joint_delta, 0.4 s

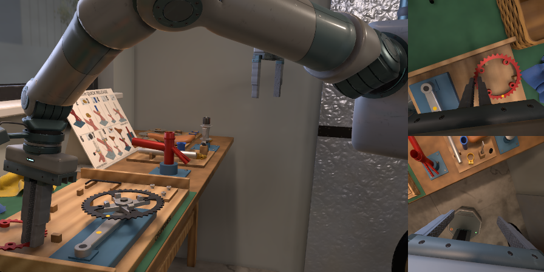R joints 111 32 -91 113 -70 93 -99, 510 -113 1087, 0 0 -100, 0 -100 0, 128. L joints -32 106 0 90 97 -56 116, 464 719 840, 3 13 -99, 93 35 8, 11. Torso joints 670. Camera -173 958 1158, 66 -73 -18, -73 -68 4

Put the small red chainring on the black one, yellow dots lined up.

R500500500500500500500500 L555495476505501473466489
